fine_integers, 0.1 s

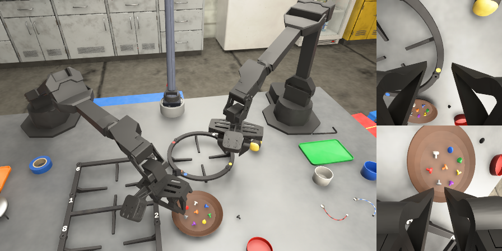R 493 33 39, 15 39 -91, 52 75 41, 17. L 308 195 63, 1 1 -100, 28 96 1, 40. Camera 862 51 620, -78 1 -63, 2 100 0
49278,3319,3945,8833,29114,6629,1663,30797,19541,6273,4482,31049,104,4000

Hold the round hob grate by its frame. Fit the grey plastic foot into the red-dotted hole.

49433,3478,2893,9450,28846,6828,1678,30751,19593,4709,4504,30938,275,4001
